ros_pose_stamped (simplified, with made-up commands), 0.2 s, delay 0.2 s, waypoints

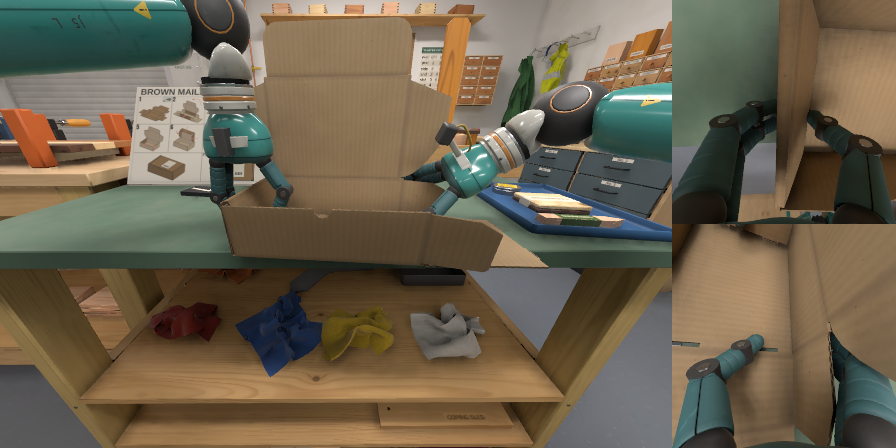R 569 -112 878, 28 73 -62, 94 -7 35, 46, tips 0 -31 145, 12 32 146, -12 32 147. L 520 129 879, 8 -1 -100, -10 -100 0, 28, tips 0 34 145, 12 -12 147, -12 -11 147. Base. Head 0 24. Camera 195 0 1012, 91 0 -41, 0 -100 0
right_pose: {position: {x: 0.5685, y: -0.1122, z: 0.8779}, orientation: {x: -0.607, y: -0.664, z: -0.407, w: 0.160}}
right_gripper: {position: 0.0455}
right_thumb: {thumb_x: 0.0000, thumb_y: -0.0310, thumb_z: 0.1445}
right_index: {index_x: 0.0115, index_y: 0.0315, index_z: 0.1461}
right_middle: {middle_x: -0.0115, middle_y: 0.0317, middle_z: 0.1469}
left_pose: {position: {x: 0.5201, y: 0.1291, z: 0.8795}, orientation: {x: 0.998, y: -0.048, z: 0.040, w: 0.002}}
left_gripper: {position: 0.0285}
left_thumb: {thumb_x: 0.0000, thumb_y: 0.0338, thumb_z: 0.1454}
left_index: {index_x: 0.0115, index_y: -0.0120, index_z: 0.1468}
left_middle: {middle_x: -0.0115, middle_y: -0.0115, middle_z: 0.1474}
base: {forward: 0.0000, left: 0.0000, turn_left: 0.000}
head: {pan: 0.000, tilt: 0.419}

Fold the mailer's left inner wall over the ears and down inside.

right_pose: {position: {x: 0.5676, y: -0.1133, z: 0.8620}, orientation: {x: -0.606, y: -0.668, z: -0.405, w: 0.150}}
right_gripper: {position: 0.0575}
right_thumb: {thumb_x: 0.0000, thumb_y: -0.0457, thumb_z: 0.1463}
right_index: {index_x: 0.0115, index_y: 0.0258, index_z: 0.1448}
right_middle: {middle_x: -0.0115, middle_y: 0.0309, middle_z: 0.1468}
left_pose: {position: {x: 0.5210, y: 0.1308, z: 0.8776}, orientation: {x: 0.998, y: -0.049, z: 0.040, w: 0.002}}
left_gripper: {position: 0.0000}
left_thumb: {thumb_x: 0.0000, thumb_y: 0.0077, thumb_z: 0.1371}
left_index: {index_x: 0.0115, index_y: 0.0051, index_z: 0.1386}
left_middle: {middle_x: -0.0115, middle_y: 0.0063, middle_z: 0.1382}
head: {pan: 0.000, tilt: 0.417}
